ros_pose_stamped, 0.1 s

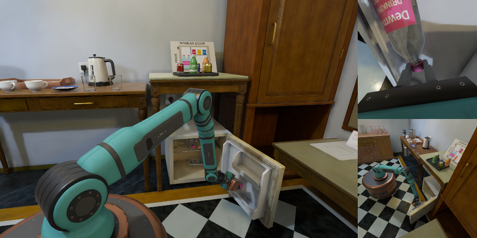R 954 -213 178, 54 -71 -45, 51 -14 85, 29. Base. Camera -82 -449 967, 77 55 -31, 58 -81 0
pose: {position: {x: 0.9542, y: -0.2131, z: 0.1778}, orientation: {x: 0.751, y: 0.399, z: 0.085, w: 0.519}}
gripper: {position: 0.0294}
base: {forward: 0.0000, left: 0.0000, turn_left: 0.000}

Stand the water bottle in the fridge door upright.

pose: {position: {x: 0.9428, y: -0.1985, z: 0.2088}, orientation: {x: 0.710, y: 0.370, z: 0.054, w: 0.596}}
gripper: {position: 0.0240}
base: {forward: -0.0001, left: 0.0000, turn_left: 0.000}
